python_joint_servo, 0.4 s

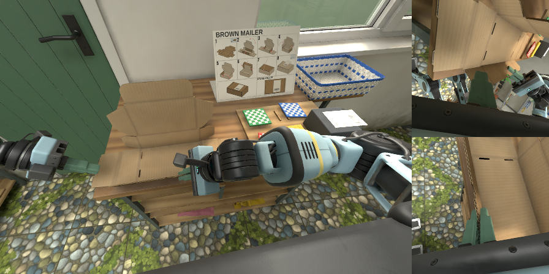R joints 91 33 -81 128 44 -64 -2, 424 13 45, 33 56 -76, 92 -2 39, 3. L joints 76 66 -50 104 117 -70 29, 469 249 79, -3 -75 -66, 8 -66 75, 0. Torso joints 357. Base. Head -10 50. Camera 207 -14 472, 63 -11 -77, -18 -98 0
right.servo_j([1.597, 0.579, -1.413, 2.234, 0.766, -1.122, -0.030])
right.gripper.move(0.003)
left.servo_j([1.329, 1.143, -0.870, 1.823, 2.045, -1.215, 0.502])
left.gripper.move(0.000)
torso.move(0.357)
base.move(0.000, 0.000, 0.000)
head.move(-0.178, 0.881)

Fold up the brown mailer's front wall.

right.servo_j([1.652, 0.557, -1.348, 2.026, 1.252, -1.095, -0.186])
right.gripper.move(0.000)
left.servo_j([1.237, 1.219, -0.954, 2.083, 1.880, -1.014, 0.569])
torso.move(0.358)
head.move(-0.177, 0.878)
